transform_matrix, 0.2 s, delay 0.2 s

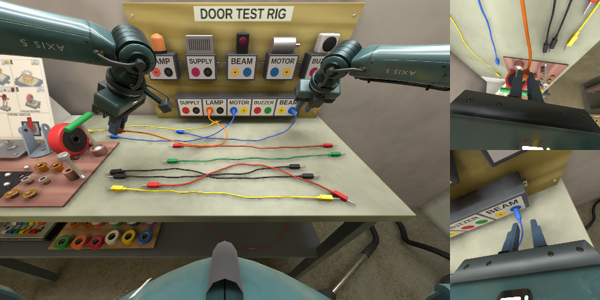R 631 -281 99, 57 -8 -82, -15 -99 -1, 24. L 455 281 125, 9 57 -82, -99 15 0, 11. Base. Head 0 40. Camera 114 0 335, 77 0 -64, 0 -100 0
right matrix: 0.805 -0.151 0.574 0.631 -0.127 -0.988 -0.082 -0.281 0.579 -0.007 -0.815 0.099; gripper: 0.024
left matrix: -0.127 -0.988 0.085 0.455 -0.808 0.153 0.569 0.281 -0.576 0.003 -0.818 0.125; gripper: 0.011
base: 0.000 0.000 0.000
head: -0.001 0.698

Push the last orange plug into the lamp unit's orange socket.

right matrix: 0.748 -0.405 0.526 0.609 -0.334 -0.914 -0.229 -0.295 0.574 -0.005 -0.819 0.101
left matrix: -0.362 -0.899 0.244 0.478 -0.735 0.437 0.519 0.268 -0.573 0.008 -0.819 0.161; gripper: 0.000
head: -0.003 0.697
